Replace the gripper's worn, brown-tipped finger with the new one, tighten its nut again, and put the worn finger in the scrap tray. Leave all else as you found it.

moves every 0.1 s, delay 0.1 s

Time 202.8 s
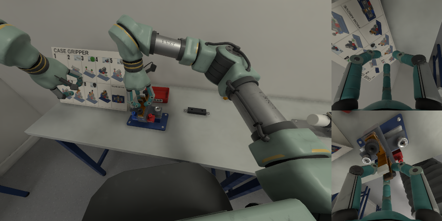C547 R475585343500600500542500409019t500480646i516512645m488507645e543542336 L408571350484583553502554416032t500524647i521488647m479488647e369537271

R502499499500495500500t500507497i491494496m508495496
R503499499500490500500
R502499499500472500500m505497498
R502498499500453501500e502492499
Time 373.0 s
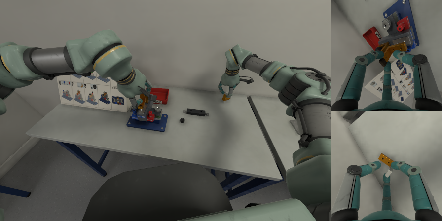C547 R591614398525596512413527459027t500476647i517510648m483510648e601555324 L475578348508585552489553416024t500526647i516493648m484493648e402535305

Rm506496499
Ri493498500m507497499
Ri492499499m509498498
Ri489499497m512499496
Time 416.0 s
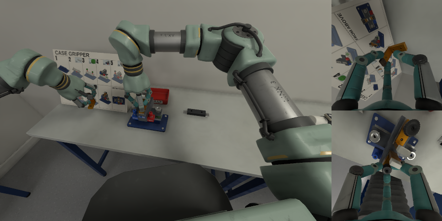C547 R474588342500600500597500477023t500481646i517509645m483511646e545530333 L410591360496585553506553415024t500526647i516493648m484493648e369549274

R501499499500506500500t500503499i494498498m506496497
R502499498500512500500t500504498i494497497m507495497
R502499499500529500500t500505498i493496497m508495497
R501499499500548500500t500504499i495497498m505496498
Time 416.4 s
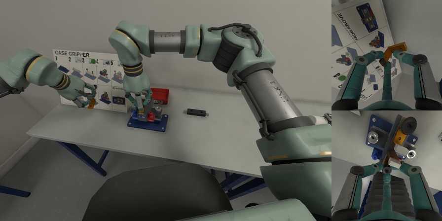C547 R474588342500600500595500467021t500482646i516508646m485510646e544530333 L410591360496585553506553415024t500526647i516493648m484493648e369549274

R501499499500561500500i494498498
R501499499500561501500m505496498
R501499499500543500500t500505498i492498497m506495497
R501499499500522500500i491497496m507494496
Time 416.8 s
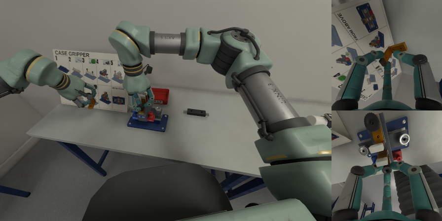C547 R474588342500600500551500414020t500482646i517508646m485510646e544532334 L410591360496585553506553415024t500526647i516493648m484493648e369549274

Ri492498497m506495497
Rt500503499i494499498m504495498
hold
R502499499500499500500i495499498m503497498
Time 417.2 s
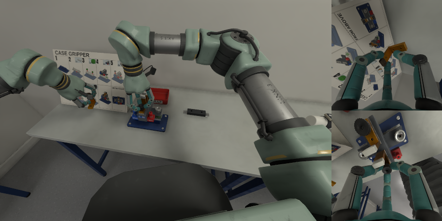C547 R474588342500600500541500409020t500482646i516508646m485510646e544533334 L410591360497585553506553415024t500526647i516493648m484493648e369549274

R501499499500494500500t500501499i498499499m501499499e499503500
R501499499500487500500t500499500i501500500m500501500
R501499499500469500500t500498500i502501500m499501500
R501498499500451500500m499501500
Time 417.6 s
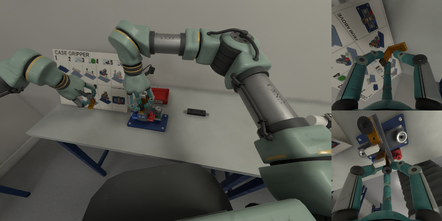C547 R474587342500600500550500414022t500481646i517509646m484510646e544533334 L410591360496585553506553415024t500526647i516493648m484493648e369549274

R502498499500439501500
R502499499500439501500t500499500
R502499499500457501500m499500500
hold
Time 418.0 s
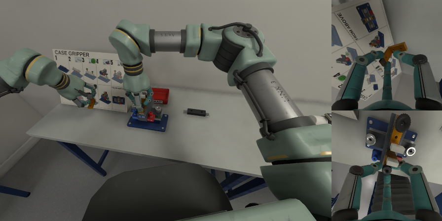C547 R474587342500600500594500467025t500480646i518509646m483511646e545530333 L410591360496585553506553415024t500526647i516493648m484493648e369549274

R501499499500494500500t500499500i500501500m499500500
Rm499500500
hold
Rt500503501i497499501m502498501
R501498498500502500500t500502499i498499499m502498499
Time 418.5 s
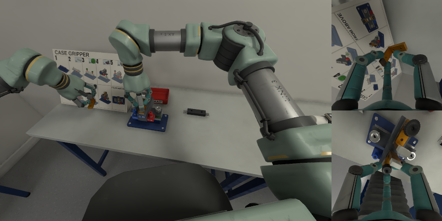C547 R474588342500600500597500478026t500479646i518510646m482511646e545529333 L410591360497585553506553415024t500526647i516493648m484493648e369549274

R501499498500503500500t500505498i493496497m507496497
R501499498501506500500t500501500i499500500m501499500
R501499499501511500500t500504499i495498498m504497498
R501498499500529500500t500506498i492496497m507496497e499508502
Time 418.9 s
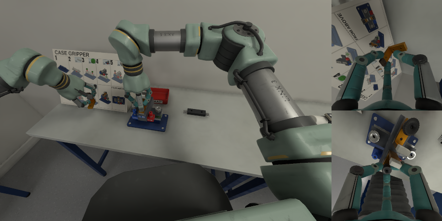C547 R474588342500600500597500474021t500482646i516509646m485509646e544529333 L410591360496585553506553415024t500526647i516493648m484493648e369549274

R501499499500548500500m508495496
R501499499500561501500
R501499499500561500500t500506498i491496496
R502499499500543500500
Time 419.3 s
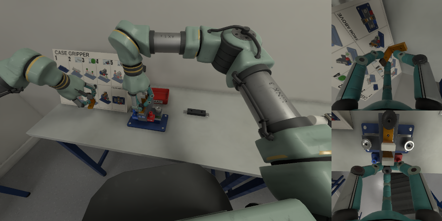C547 R474588342500600500573500431019t500483646i516508646m485509646e544532334 L410591360496585553506553415024t500526647i516493648m484493648e369549274

R501499499500522500500
Ri491496496
hold
hold
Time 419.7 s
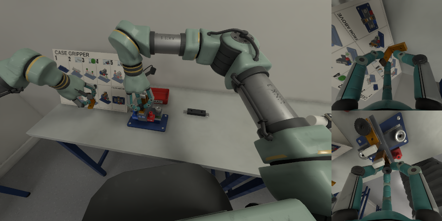C547 R474588342500600500541500409019t500483646i516508646m485509646e544533334 L410591360497585553506553415024t500526647i516493648m484493648e369549274

R501498499500495500500t500504498i493497497m506496497
R501498499500487500500t500501499i498499499m502499499
R501498499500468500500t500499500i501500500m499500500
R502498498500451500500t500498500i502501500m498501500
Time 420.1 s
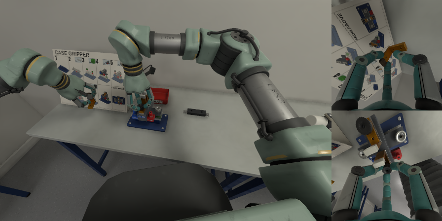C547 R474588342500600500547500412020t500482646i516509646m485509646e544533334 L410591360496585553506553415024t500526647i516493648m484493648e369549274

R502498498500439500500t500498500e498495499
R502499499500439500500m499501500
R501499499500457501500m500501500
R501499499500479501500t500499500
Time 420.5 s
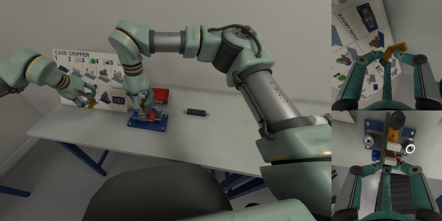C547 R474588342500600500591500459024t500480646i517510646m483510646e544531334 L410591360496585553506553415024t500526647i516493648m484493648e369549274

R501499499500494500500i501500500m499501500
hold
hold
R502499498500502500500t500503501i497499501m502498501
